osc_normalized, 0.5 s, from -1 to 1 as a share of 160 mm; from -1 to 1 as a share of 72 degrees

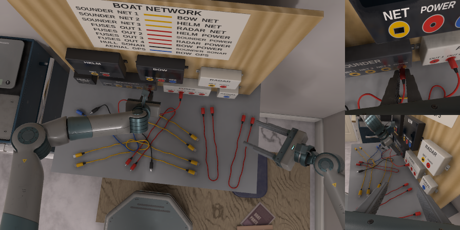R 574 -384 263, 36 72 -59, 89 -45 0, 78. L 724 26 95, 61 0 -79, -1 -100 0, 15. Base. Camera 394 -110 1271, 21 2 -98, 11 -99 0

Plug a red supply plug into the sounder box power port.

[-0.003, 0.000, 0.001, 0.000, 0.000, 0.000, -0.21, 0.017, 0.001, -0.002, 0.000, 0.000, 0.000, 1.00, -0.002, 0.000, 0.000]
